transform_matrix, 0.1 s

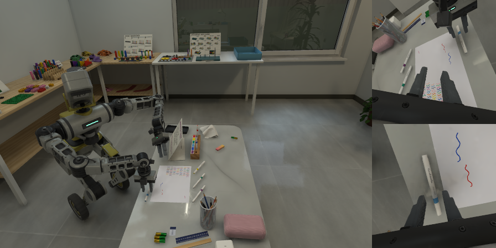R 505 27 34, -1 0 -100, 83 56 -1, 33. L 460 210 143, 62 -46 -63, -77 -22 -60, 28. Base. Camera 1241 -480 919, -57 66 -49, 77 63 -4
right matrix: -0.563 0.827 -0.006 0.505 0.827 0.563 -0.002 0.027 0.001 -0.006 -1.000 0.034; gripper: 0.033
left matrix: -0.136 -0.770 0.623 0.460 -0.860 -0.220 -0.461 0.210 0.492 -0.598 -0.632 0.143; gripper: 0.028
base: 0.000 0.000 0.000

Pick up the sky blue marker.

right matrix: -0.562 0.827 -0.004 0.505 0.827 0.562 -0.002 0.027 0.000 -0.004 -1.000 0.018
left matrix: -0.137 -0.770 0.623 0.460 -0.859 -0.220 -0.461 0.210 0.493 -0.598 -0.632 0.143
